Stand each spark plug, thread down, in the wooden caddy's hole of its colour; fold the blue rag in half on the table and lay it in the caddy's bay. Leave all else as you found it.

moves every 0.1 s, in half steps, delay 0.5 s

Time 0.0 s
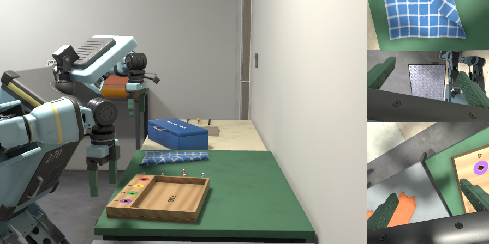C511 R445608585500600500528500596110e377565551 L451586775501600500473501404110e400547831

hold
R500494500e504510498 L500494500e518520509
R500478500e509520496 L500480500e548544521
R500460500e513518499 L500462500e567548521
R502450501498500499500e515512502 L502452501501500498500e574540511
R500450500e518508504 L500450500e577536501
R501456498500500500500e516504505 L500454500e552508497
R501470498e512506507 L500470500e514480500
Re510512506 L501488498e494474501
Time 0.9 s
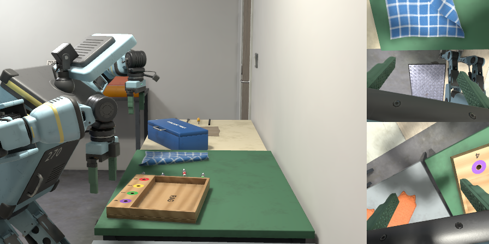C511 R445603585500600500528500596110e379568551 L450581775501600500473500404110e408553834

R500500500 L501498498
hold
R500498500500500500500
hold
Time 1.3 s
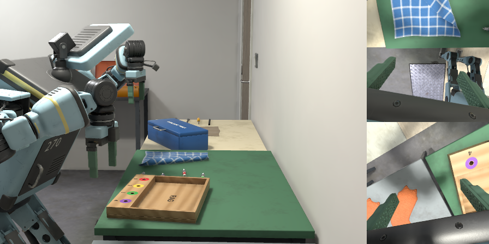C511 R445593585500600500528500596110e382569552 L450572775502600500474501404110e419555834

B501500501
B506502509
L500500500499500502500 B517507525
B529512543
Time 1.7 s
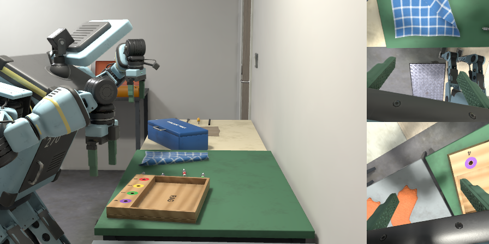C511 R445594585500600500528500596110e383570552 L451572774501600501473501404110e418554834

B538516556
B541518559
B538516555
B529512543
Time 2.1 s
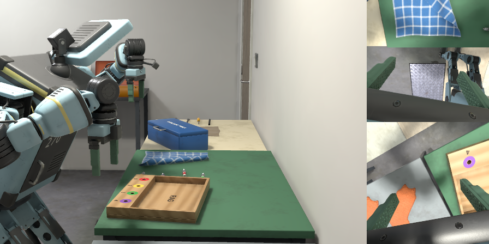C511 R451594587500600500525500597110e390570553 L450571777502600500477501403110e417554836

B517507526
hold
hold
hold
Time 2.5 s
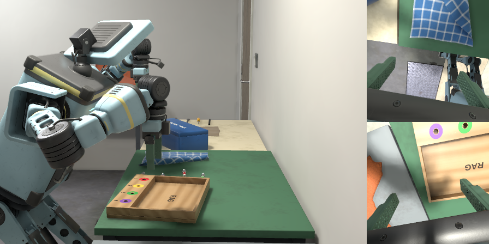C511 R487594607500600500508500600110e432570563 L455572794501600500493500400110e411554846

hold
R503500502
hold
hold
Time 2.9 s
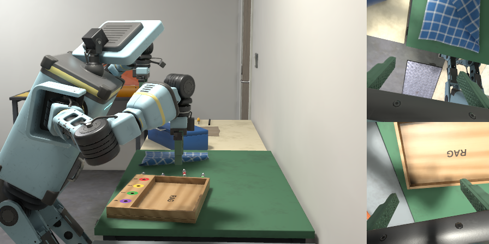C511 R496594614500600500503500600110e443570567 L455572799501600500498500400110e409554849

hold
hold
R499500509502504501497
R496502518502508504489e508492505
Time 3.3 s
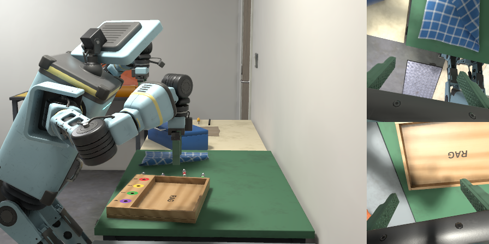C511 R495594614500600500503500600110e443570566 L455572799501600500498500400110e409554849

R492502535504514505500e511488505
R489504552507520507490e516482508
R485508569510528511500e523484512
R484510578511532512490e529488518
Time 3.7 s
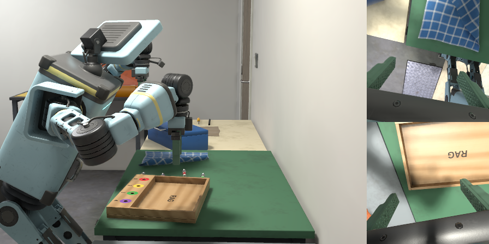C511 R495594614500600500505500600107e443570567 L455572799501600500498500400110e409554849

R485514580511534512500e533498523
R485514580511534512491
R483518579511534512500
R483520579511534512492
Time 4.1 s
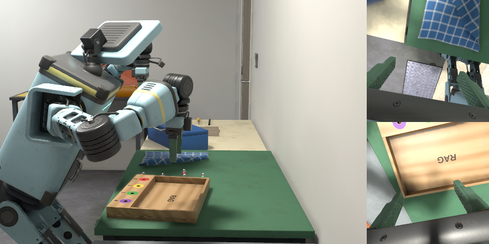C511 R493595625495600505520496598089e447567569 L454572799501600500498500400110e409554849

R485520580513534513500
R486522579513532513491
R487522577511532512500e524512522
R487524577511534512491
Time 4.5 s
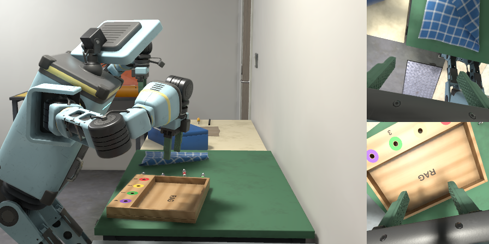C511 R490598642489598515544491589070e454568573 L455572799501600500498500400110e409555849

R487526577511534512500
R486528576511534512491
R488528575511534512500
R488530575511534512500
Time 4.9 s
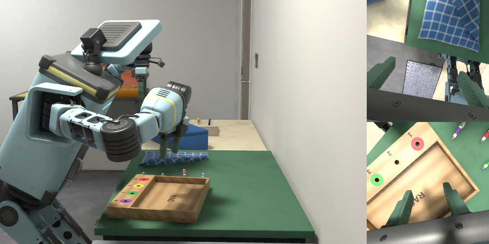C511 R487603659485595527566489575053e460571579 L455572799501600500498500400110e409555849

R488534572511534512500
R489536571513534510500e515528526
R490540569513534510500
R492544566511532512497
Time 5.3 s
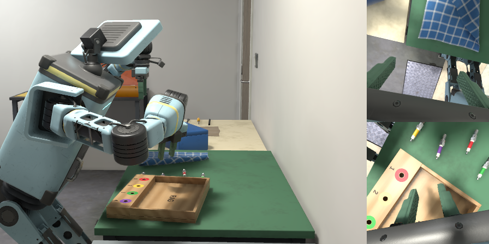C511 R484609676485591538583490555035e465576585 L454572799501600500498500400110e409555849

R493544552510530511500
R496542537509526508497
R497532524507518507500
R499520513505510503500
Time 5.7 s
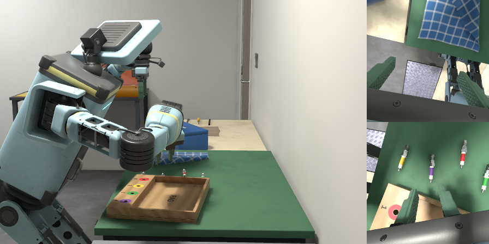C511 R482617692489586549595494531035e469583591 L454572799501600500498500400110e409555849

R501510506
R500504500500502500500
R500500500
hold
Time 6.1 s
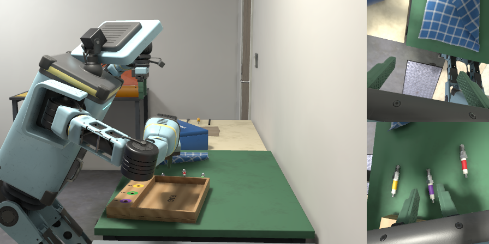C511 R481626701493582556599500513032e469591595 L454572799501600500498500400110e409555849

R500500500
R501510498
R503520499
R503534499
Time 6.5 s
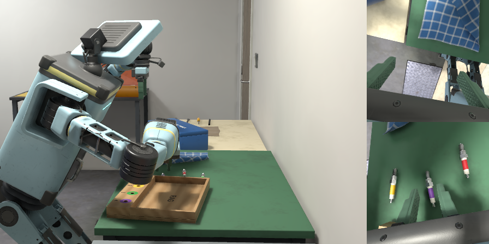C511 R481627701494582557599500510032e468592595 L454572799501600500498500400110e409555849

R503540499
R502536501
R502524501
R501512503
R501506503500500500468
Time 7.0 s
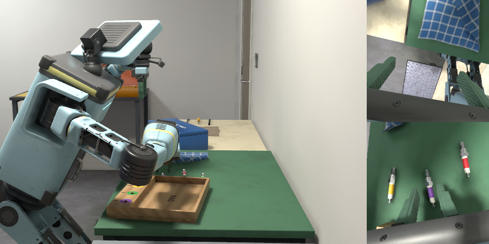C511 R481630701494582557599500510032e467594595 L454572799501600500498500400110e409555849

hold
hold
R502508501
hold
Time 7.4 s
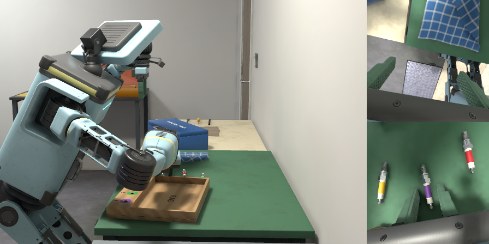C511 R481636701494582557599500510032e466597595 L454571799501600500498500400110e409555849

hold
hold
hold
R500502500496502502500
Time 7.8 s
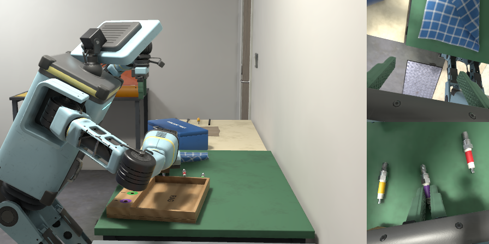C511 R481636701494582558599500511009e466597595 L454572799501600500498500400110e409555849

R499494497492506505500
R497480493489510510500e515476507
R496464488487514513500
R496456481482518517500
R494454472480522521500
R491454466477522521500
R488458459477522521500
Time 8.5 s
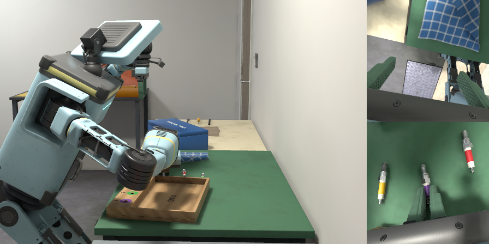C511 R481635701494583555600503507009e468594596 L455572799501600500498500400110e409555849

R488462455480522521500
R488466452480522521500
R485468448477522521500
R485472446477522521500
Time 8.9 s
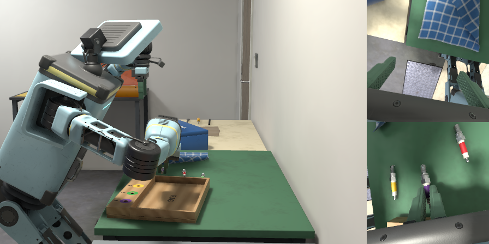C511 R480627697490588546599514494009e471589597 L454572799501600500498500400110e409555849

R485474446479522522500
R485476446479522522500
R485480446478522519500e488472478
R484482443478522519500
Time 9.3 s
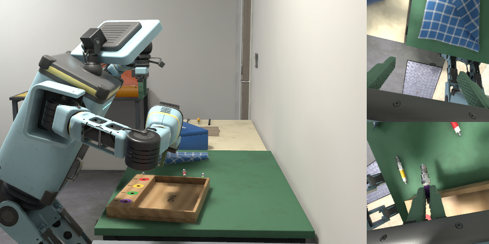C511 R477617686482593533592528472009e471579593 L454572799501600500498500400110e409555849

R482482442479522522500
R484484443479522522500
R484486443477522521500
R482486442477522521500
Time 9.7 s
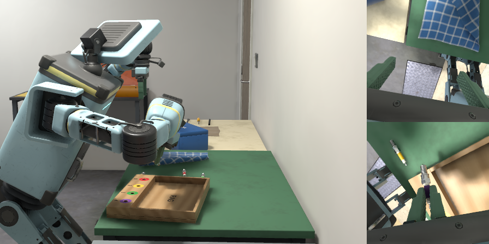C511 R474612674471593522580536452009e468574589 L455572799501600500498500400110e409555849

R482488442480522521500
R482490442480522521500
R484492443477522521500
R484492443477522521500
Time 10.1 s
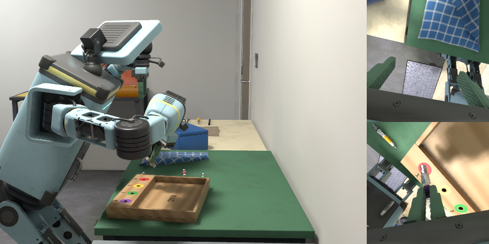C511 R470608662460591513565538434009e464571583 L455572799501600500498500400110e409555849

R481494443478522519500
R481496443480522521500e468490475
R484498443479522522500
R484498443477522521500
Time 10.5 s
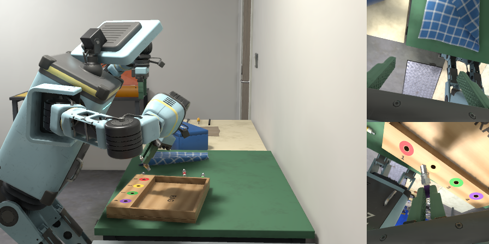C511 R466605649448585507546535419009e458569577 L454572799501600500498500400110e409555849

R483504444477522521500e467490477
R483508444480522521500e468486480
R483512447480522521500e468484480
R486516451478520519500e475484484
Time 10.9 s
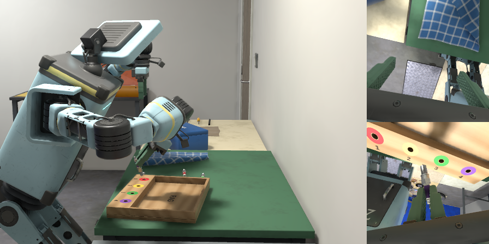C511 R462604637436577505526527407009e451568572 L454572799501600500498500400110e409555849

R488522462479518518500e485490493
R491524473483516515500e490498494
R493522484489512510500 Le498496499
R498516492494506506500
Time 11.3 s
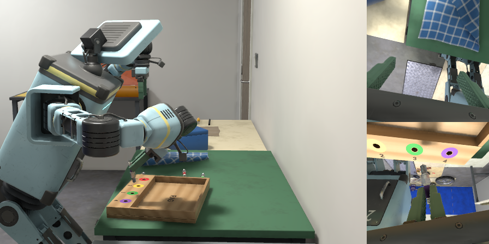C511 R458605624425566505506515401009e444566567 L455572799501600500498500400110e409555849

R499506497496502502500
R500502500
hold
hold
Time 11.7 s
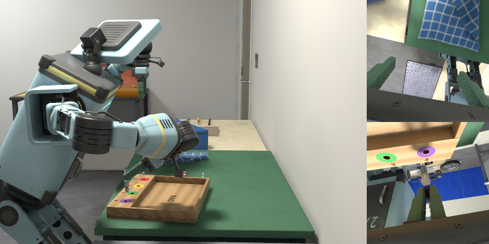C511 R456610617418557507492501400009e441565566 L455572799501600500498500400110e409555849

R500506500
R500514500
R500520500
R502520501
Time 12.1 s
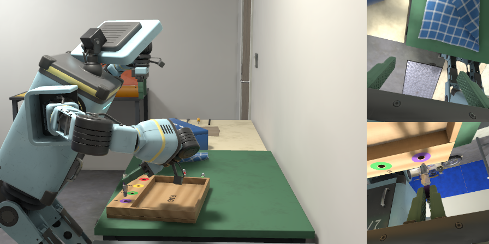C511 R456611616417556508490499401009e442565566 L455572799501600500498500400110e409554849

R502522501
R500524500
R500520500
R500516500
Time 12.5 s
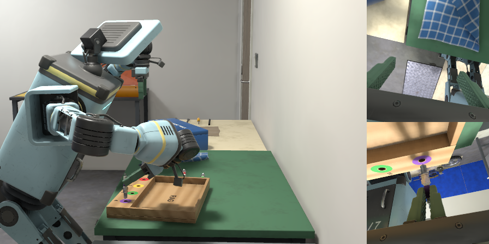C511 R456614616417556507490499401009e442566566 L455572799501600500498500400110e409554849

hold
hold
R500500500
hold
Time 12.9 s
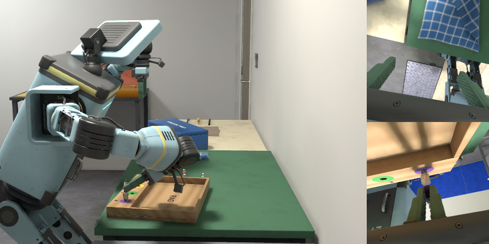C511 R456619616417555508490499401009e443568566 L455572799501600500498500400110e409554849

R500500500502500501524
hold
hold
hold
hold
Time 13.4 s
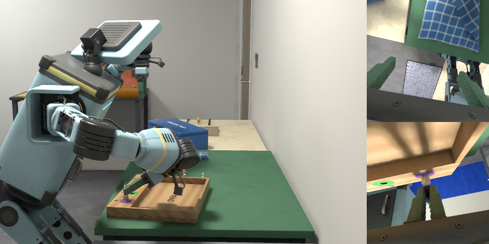C511 R456620616417556508490499401009e443568566 L455572799501600500498500400110e409554849

hold
R504496500502498497500
R511488502504496493500
R520478506509490489500
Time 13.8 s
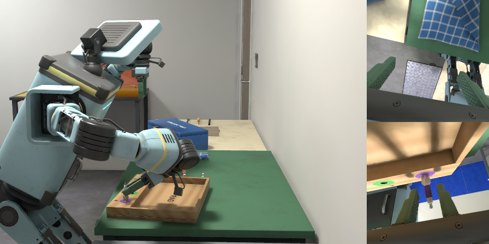C511 R456620616417555508490499400033e443568566 L455572799501600500498500400110e409554849

R528470508512486484500
R537466516515482479500
R543466525518480478500
R549470535521478478500
R550476541519478477500
R547484546519480477500e533482523
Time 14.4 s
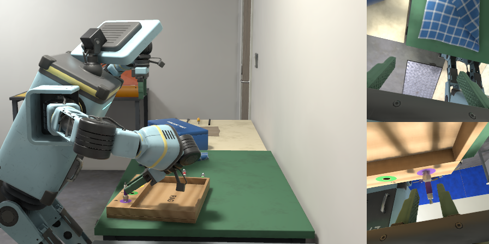C511 R459617617420560506495505400033e444566567 L454572799501600500498500400110e409554849

R546490550519480477500
R545494552520478475500
R544496554520478475500
R543500555519480477500
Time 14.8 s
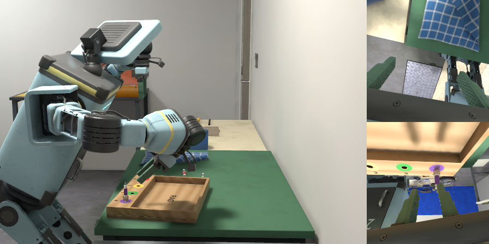C511 R469610623430572504513518402033e450563571 L454572799501600500498500400110e409554849

R544504558521480478500
R541506559522480476500
R540508560520478475500
R538510559519478477500
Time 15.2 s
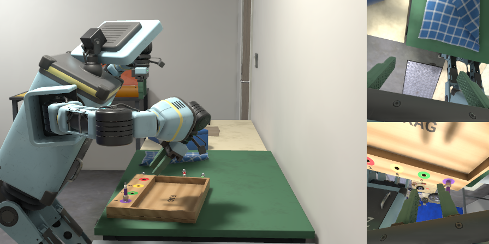C511 R479607634444583505532527409033e457561576 L454572799501600500498500400110e409554849

R538510559519480477500e521504523
R538512559520480475500e518502521
R538512559520480475500
R537514561522480476500
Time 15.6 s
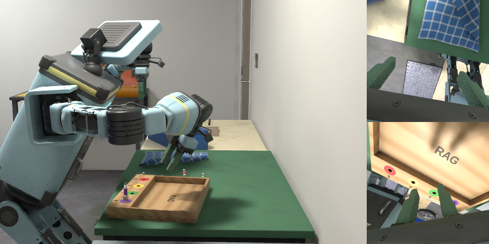C511 R488608647458590511551533421033e463562582 L455572799501600500498500400110e409554849

R536516563522478476500
R535518562519478477500
R533518561519480477500
R533520561520480475500
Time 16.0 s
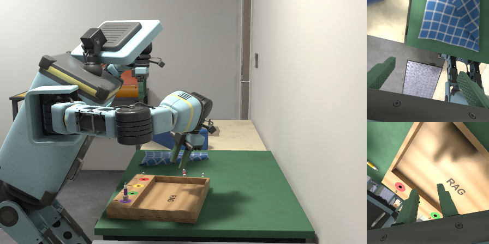C511 R497611659472594518569533435033e468563587 L454572799501600500498500400110e409554849

R534522559520480475500
R531524560520478475500
R529526559522478476500e511526521
R528528557522480476500
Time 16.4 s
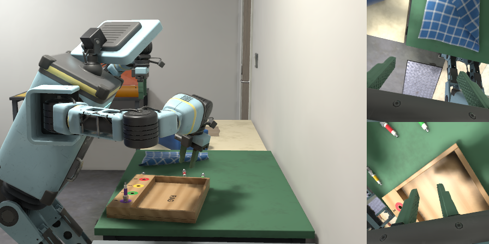C511 R503614671483595528582529450033e471567591 L455572799501600500498500400110e409554849

R527530555519480477500
R521532546518482478500
R515532536516486482500
R510526522510490487500
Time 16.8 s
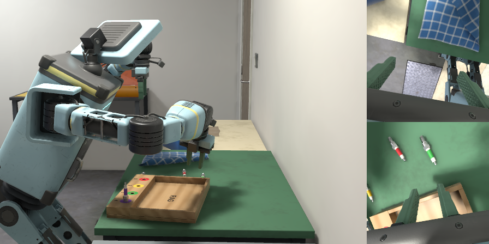C511 R511619686496591542594518471033e475574597 L455572799501600500498500400110e409554849

R506516513507494493500
R501508506
R499502502501498498500
hold
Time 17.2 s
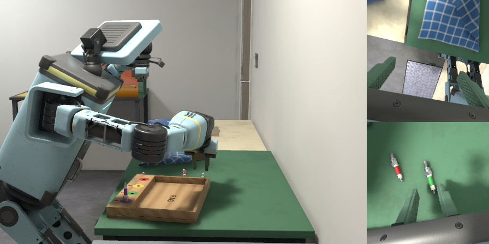C511 R516625696503585553599506485033e476579601 L454572799501600500498500400110e409554849

hold
R500506500
R501514503
R500522504
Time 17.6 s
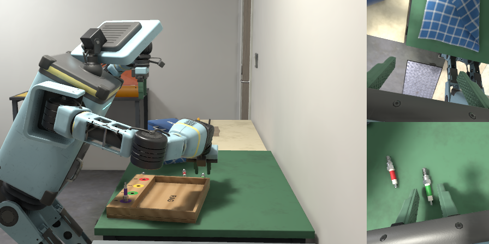C511 R518629699505581558600500491033e475583602 L455572799501600500498500400110e409554849

R500524504
R500522504
R500516504
R501508503497500501500
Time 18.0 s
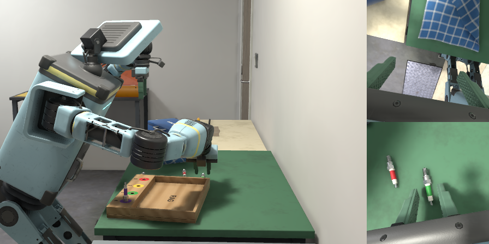C511 R518630700505582558600500491033e475584602 L454572799501600500498500400110e409554849

hold
hold
R501500498500500500467
hold
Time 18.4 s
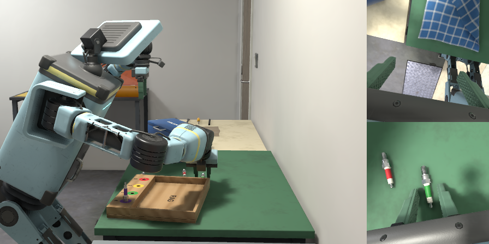C511 R517635701505582558600500491033e475586603 L455572799501600500498500400110e409554849

R500500500
hold
hold
hold
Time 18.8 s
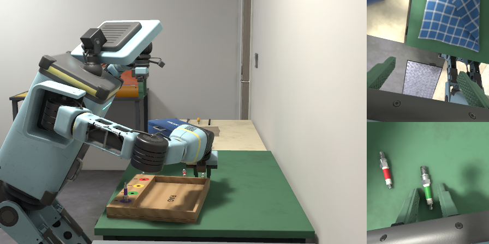C511 R518635701505582557600500491030e475586603 L455572799501600500498500400110e409554849

R498494499497502501500
R496486495492502502500
R494470491486502503500
R491458485480504506500
R482448477471504508500
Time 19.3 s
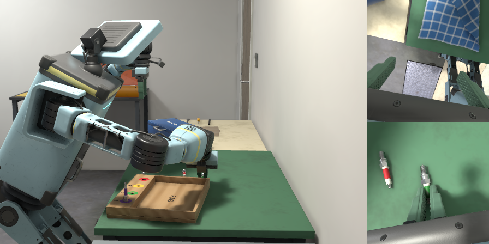C511 R518635701505582557600500491009e475586603 L455572799501600500498500400110e409554849

R474446467466506509500
R465448457465506511500
R460454451465506511500e505438503
R455460448465506511500
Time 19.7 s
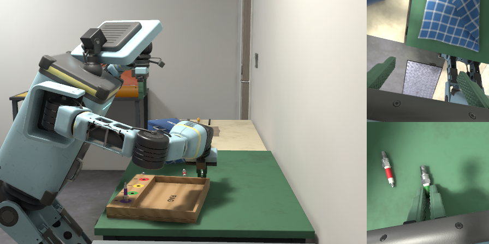C511 R517631699504586550599501489009e477580604 L455572799501600500498500400110e409554849

R454464445465506511500
R452470441463506510500
R450474440463506510500
R446478440465506511500
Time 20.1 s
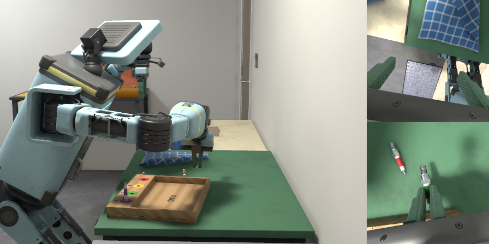C511 R510619692499596528599505484009e479567606 L454572799501600500498500400110e409554849

R447480438465506511500
R447482438465506511500e493462496
R447486438465506511500e488444497
R444488439465506511500e487438501
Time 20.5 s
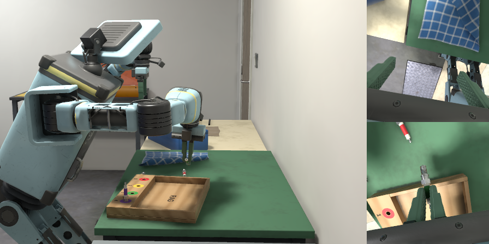C511 R500612680493600502597507478009e479558605 L455572799501600500498500400110e409554849

R444490439465506511500e485436505
R446492440466506509500e484434511
R444496439466506509500e485440517
R444498439465506511500e492464514
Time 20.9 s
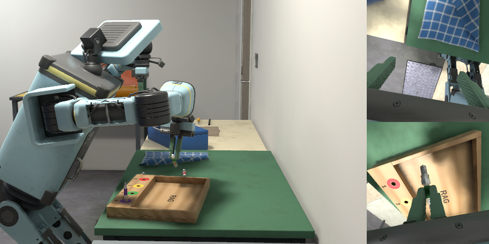C511 R489608667486596477595507471009e477549605 L455572799501600500498500400110e409555849

R446504440465506511500e499488506
R448510444465506511500
R450516448466506509500
R459524456469506509500
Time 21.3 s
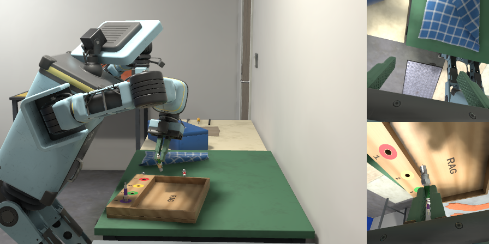C511 R477606653478586454594506465009e474536606 L454572799501600500498500400110e409555849

R471528468474504507500
R483524482482502506500
R493516493491502504500
R497508498
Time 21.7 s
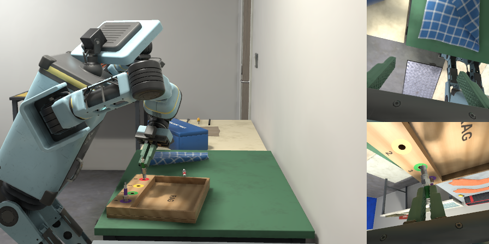C511 R465607641469569435591503460009e475536608 L455572799501600500498500400110e409555849

hold
hold
hold
R503506502
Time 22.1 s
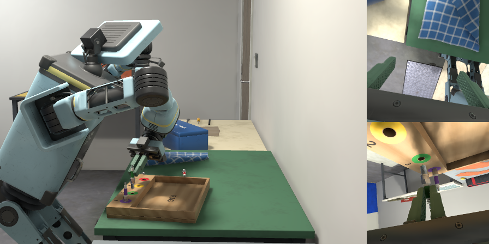C511 R459612635464555425590500457009e478541611 L455572799501600500498500400110e409555849

R502514504
R501522503
R502526501
R500524500
